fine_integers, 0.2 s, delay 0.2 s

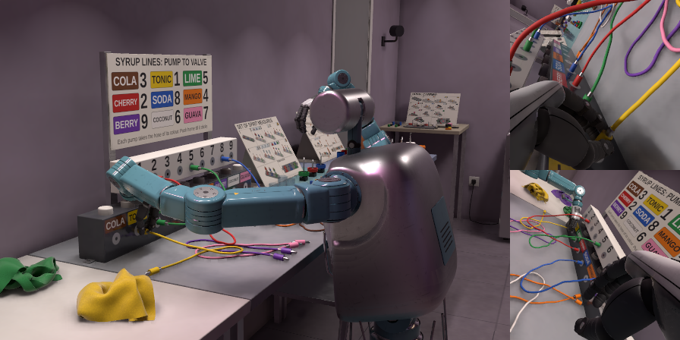R 424 -374 288, 9 18 -98, 58 79 19, 25, tips 15 27 125, 24 66 125, 6 67 126. L 655 271 62, 27 -9 -96, 1 100 -9, 9, tips 18 -35 124, 24 -60 126, 8 -59 125. Base. Camera -343 1550 520, 45 -88 -18, -89 -45 0
42386,-37370,28808,9510,29488,3040,2485,1504,2675,12455,2377,6644,12533,642,6676,12552,65494,27113,6151,-88,28658,-1331,922,1800,-3526,12376,2389,-5957,12583,821,-5940,12530,0,0,0

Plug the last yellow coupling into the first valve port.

42590,-37324,28746,9514,29503,3029,2431,1495,2681,12458,2396,6609,12550,640,6603,12552,66250,27368,6015,-226,28564,-1292,0,1888,-5977,11271,2131,-4453,11981,596,-4623,11881,6,2,-1
